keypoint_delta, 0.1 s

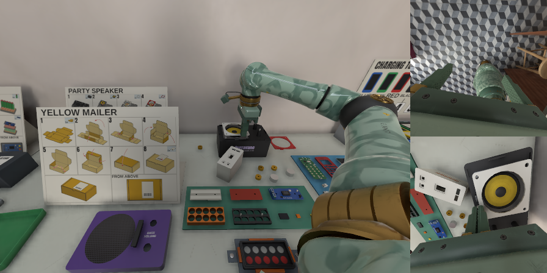R 152 321 503, -1 100 0, -2 0 100, 1. L -425 306 -338, 0 100 1, 20 -1 98, 110. Base. Head -44 34. Camera 1263, 0 56 83, 100 0 0

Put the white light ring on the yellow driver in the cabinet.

R500507500499499504499499495 L500500500 B500500500
